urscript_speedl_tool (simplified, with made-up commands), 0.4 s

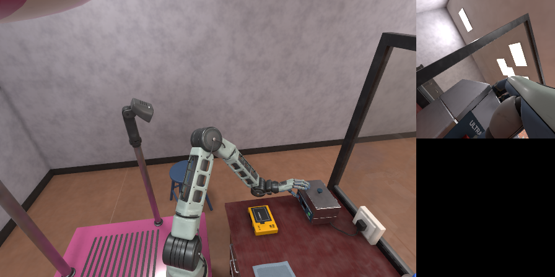R 438 825 753, 84 43 -32, 47 -88 2, 73, tips 9 2 104, 16 89 104, 2 87 104, -11 83 102, -24 79 90. Camera 911, -3 54 84, 100 5 0

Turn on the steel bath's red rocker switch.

speedl(in_tool([0.007, 0.001, 0.006, -0.08, 0.02, 0.03]), a=5)
rq_move(67)
set_thumb([0.000, 0.000, 0.000])
set_index([0.000, 0.000, 0.000])
set_middle([0.000, 0.000, 0.000])
set_ring([0.000, 0.000, 0.000])
set_little([0.000, 0.000, 0.000])
